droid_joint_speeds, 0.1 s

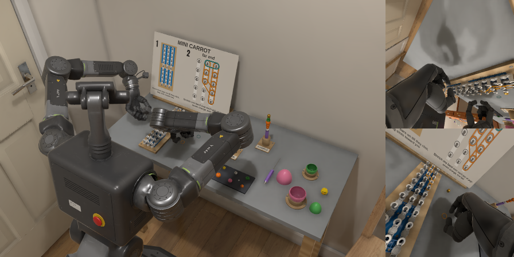R joints 109 14 -101 115 59 -92 113, 463 9 25, 1 0 -100, 98 -18 1, 4, tips 17 34 107, 18 61 108, 7 44 74, -10 41 66, -21 39 60. L joints -56 135 47 83 153 -81 107, 479 187 61, -25 -93 -28, 38 -36 85, 1, tips 18 -35 106, 18 -59 108, 6 -43 74, -10 -40 66, -22 -39 59. Torso joints 167. Base. Camera -419 -680 1132, 59 42 -69, 54 -84 -5

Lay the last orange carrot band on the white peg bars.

[-0.04, -0.01, -0.04, 0.02, -0.06, 0.01, 0.04, 0.96, 0.000, 0.000, 0.000, 0.000, 0.000, 0.000, 0.000, 0.000, 0.000, 0.000, 0.000, 0.000, 0.000, 0.000, 0.000, 0.00, 0.00, 0.00, 0.00, 0.00, 0.00, 0.00, 0.99, 0.000, 0.000, 0.000, 0.000, 0.000, 0.000, 0.000, 0.000, 0.000, 0.000, 0.000, 0.000, 0.000, 0.000, 0.000, 0.000, 0.000, 0.000, 0.00]
